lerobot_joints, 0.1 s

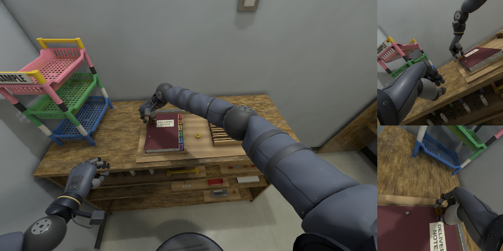R joints 73 -3 -83 41 84 -46 -18, 661 108 64, 0 0 -100, 54 84 0, 3, tips 4 33 125, 27 57 125, 7 45 70, -10 42 61, -22 40 55. L joints -7 78 -45 140 -42 -52 107, 406 247 102, 55 -14 -82, -83 4 -56, 8, tips 15 -35 124, 21 -58 126, 4 -58 125, -12 -59 122, -28 -61 109. Torso joints 703. Base. Head -8 48. Camera 128 -10 612, 66 -9 -75, -13 -99 0
{"right_j1.pos": 72.8, "right_j2.pos": -3.2, "right_j3.pos": -83.1, "right_j4.pos": 40.6, "right_j5.pos": 83.8, "right_j6.pos": -46.5, "right_j7.pos": -18.3, "right_grip.pos": 3, "right_thumb_x.pos": 3.7, "right_thumb_y.pos": 33.4, "right_thumb_z.pos": 124.6, "right_index_x.pos": 27.1, "right_index_y.pos": 57.4, "right_index_z.pos": 125.5, "right_middle_x.pos": 6.7, "right_middle_y.pos": 44.8, "right_middle_z.pos": 69.7, "right_ring_x.pos": -9.7, "right_ring_y.pos": 42.0, "right_ring_z.pos": 61.4, "right_little_x.pos": -21.6, "right_little_y.pos": 40.4, "right_little_z.pos": 55.4, "left_j1.pos": -6.6, "left_j2.pos": 78.3, "left_j3.pos": -45.0, "left_j4.pos": 140.1, "left_j5.pos": -41.5, "left_j6.pos": -52.0, "left_j7.pos": 107.0, "left_grip.pos": 8, "left_thumb_x.pos": 14.9, "left_thumb_y.pos": -35.0, "left_thumb_z.pos": 124.3, "left_index_x.pos": 20.7, "left_index_y.pos": -58.0, "left_index_z.pos": 125.8, "left_middle_x.pos": 4.1, "left_middle_y.pos": -58.2, "left_middle_z.pos": 124.8, "left_ring_x.pos": -12.5, "left_ring_y.pos": -59.4, "left_ring_z.pos": 121.8, "left_little_x.pos": -27.8, "left_little_y.pos": -60.7, "left_little_z.pos": 109.4, "t1.pos": 703.0, "forward.pos": 0.0, "left.pos": 0.0, "turn_left.pos": 0.0, "pan.pos": -7.6, "tilt.pos": 48.4}

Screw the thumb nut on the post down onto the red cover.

{"right_j1.pos": 72.7, "right_j2.pos": -3.2, "right_j3.pos": -83.2, "right_j4.pos": 40.7, "right_j5.pos": 83.8, "right_j6.pos": -46.5, "right_j7.pos": -18.2, "right_grip.pos": 0, "right_thumb_x.pos": 16.8, "right_thumb_y.pos": 44.4, "right_thumb_z.pos": 121.6, "right_index_x.pos": 21.1, "right_index_y.pos": 46.4, "right_index_z.pos": 120.5, "right_middle_x.pos": 6.7, "right_middle_y.pos": 44.7, "right_middle_z.pos": 68.8, "right_ring_x.pos": -9.8, "right_ring_y.pos": 42.0, "right_ring_z.pos": 61.5, "right_little_x.pos": -20.9, "right_little_y.pos": 40.5, "right_little_z.pos": 54.7, "left_j1.pos": -6.6, "left_j2.pos": 78.3, "left_j3.pos": -45.0, "left_j4.pos": 140.1, "left_j5.pos": -41.6, "left_j6.pos": -52.0, "left_j7.pos": 107.1, "left_grip.pos": 8, "left_thumb_x.pos": 14.8, "left_thumb_y.pos": -35.4, "left_thumb_z.pos": 124.2, "left_index_x.pos": 21.0, "left_index_y.pos": -57.1, "left_index_z.pos": 125.0, "left_middle_x.pos": 4.1, "left_middle_y.pos": -58.1, "left_middle_z.pos": 125.2, "left_ring_x.pos": -12.5, "left_ring_y.pos": -60.0, "left_ring_z.pos": 121.7, "left_little_x.pos": -27.7, "left_little_y.pos": -60.7, "left_little_z.pos": 109.4, "t1.pos": 702.9, "forward.pos": -0.1, "left.pos": 0.0, "turn_left.pos": 0.0, "pan.pos": -7.6, "tilt.pos": 48.3}
